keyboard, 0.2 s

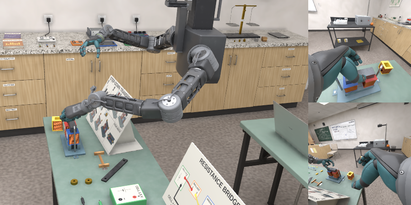R -324 677 2092, 11 69 -72, -89 -25 -38, 69, tips 15 5 124, 21 88 126, 4 89 125, -12 89 122. L -347 861 1622, -20 81 56, 93 -1 36, 42, tips 15 -18 124, 24 -75 125, 7 -76 125, -10 -40 66. Base. Camera 1024, 3 42 91, 100 -8 0

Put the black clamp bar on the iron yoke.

R> x1 L> r7
